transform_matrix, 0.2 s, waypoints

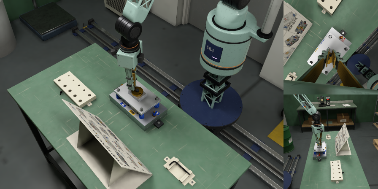R 767 -33 153, 0 0 -100, -87 -49 0, 12. Base. Camera 1390 741 1198, -44 -50 -75, -74 67 -1
matrix: 0.490 -0.872 -0.001 0.767 -0.872 -0.490 0.002 -0.033 -0.002 0.000 -1.000 0.153; gripper: 0.012
base: 0.000 0.000 0.000

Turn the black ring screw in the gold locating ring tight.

matrix: 0.146 -0.989 -0.001 0.763 -0.989 -0.146 0.002 -0.035 -0.003 0.000 -1.000 0.153; gripper: 0.000
